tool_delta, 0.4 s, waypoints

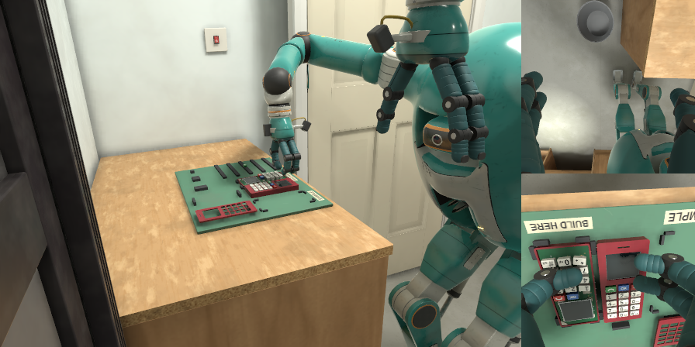R 46 310 877, 3 99 -11, 33 -11 -94, 47, tips 0 -33 129, 12 31 131, -12 31 130. L 198 111 434, 0 100 0, -31 0 95, 126, tips 0 75 145, 12 -74 147, -12 -74 147. Base. Camera 354, -2 33 94, 100 5 0

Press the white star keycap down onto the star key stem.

R503503503503501500501t500500500i500500500m500500500 L500500501500500500500
